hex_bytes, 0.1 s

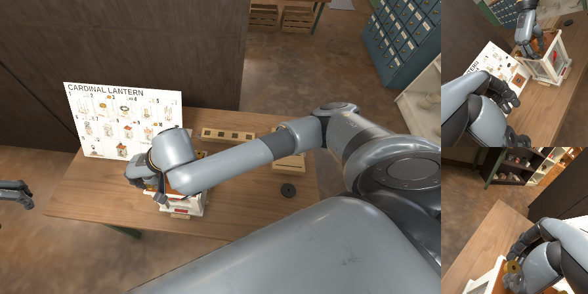R -195 530 217, 0 100 -1, -97 0 23, 16, tips 16 29 123, 25 62 125, 6 61 124, -13 42 57. L -434 427 110, 0 100 -1, -60 -1 -80, 45, tips 17 -16 123, 26 -77 125, 6 -77 125, -13 -40 66. Base. Head -23 57. Camera 1595, 0 84 54, 100 0 0

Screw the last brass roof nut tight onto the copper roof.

7F68067FF7F97F2A83FD7800800800800800800800800800800800800800800800800800800894800800800800800800800800800800800800800800800800800
